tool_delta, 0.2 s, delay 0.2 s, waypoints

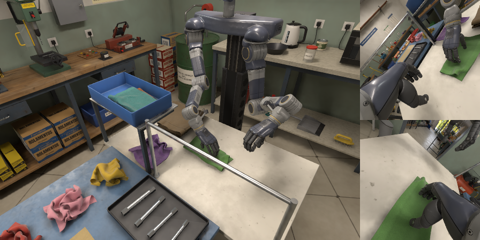R 122 817 846, 1 100 -1, 75 -2 -66, 71, tips 15 4 125, 21 90 125, 4 90 125, -12 91 121, -28 92 108. L 299 674 713, -16 97 -16, 93 20 30, 50, tips 15 -14 124, 21 -79 125, 4 -80 125, -12 -80 122, -28 -82 110. Base. Camera 845, -3 58 81, 100 5 0

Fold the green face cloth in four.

R499500505500500500501t500500500i500501500m500500500r500500500l500500500 L500500500499500501499t500500500i500500500m500500500r500501500l500500500 B500501500
